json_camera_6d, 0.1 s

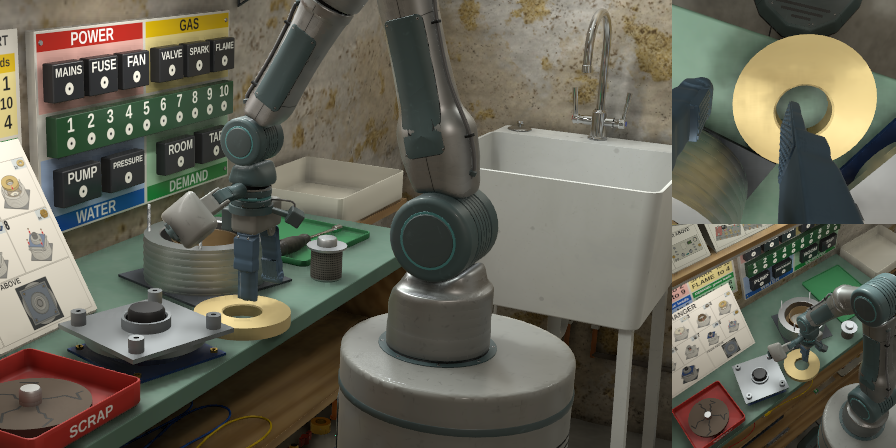R -138 108 1761, -4 96 27, -45 23 -86, 64. Base. Camera 632, 4 -96 -27
{"arm": {"position": [-0.138, 0.108, 1.761], "rotation": [0.891, 0.157, -0.426, -0.452, 0.226, -0.863], "gripper": 0.064}, "base": [0.000, 0.000, 0.000]}

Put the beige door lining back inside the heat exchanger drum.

{"arm": {"position": [-0.137, 0.129, 1.769], "rotation": [0.891, 0.160, -0.425, -0.453, 0.226, -0.863], "gripper": 0.064}, "base": [0.000, 0.000, 0.000]}
